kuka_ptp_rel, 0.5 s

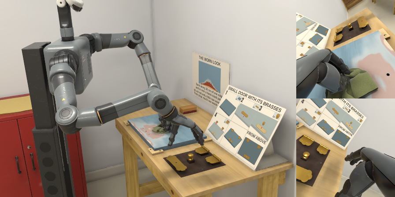R joints 10 56 -2 101 58 -67 0, 586 -430 193, 0 0 -100, 97 23 0, 96, tips 17 -13 122, 29 106 123, 6 107 125, -18 107 121. L joints 85 45 -129 93 -29 -7 135, 513 33 45, -5 -6 -100, -69 72 -1, 0, tips 16 -44 120, 25 -59 125, 6 -57 125, -13 -51 121. Torso joints 774. Camera 501 -1639 803, -4 94 -33, 100 3 -5

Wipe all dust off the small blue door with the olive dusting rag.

R: PTP_REL {A1 0.02, A2 0.05, A3 0.11, A4 -0.31, A5 0.26, A6 0.06, A7 -0.32}
L: PTP_REL {A1 -19.26, A2 27.38, A3 14.07, A4 11.56, A5 -11.68, A6 6.68, A7 -13.41}
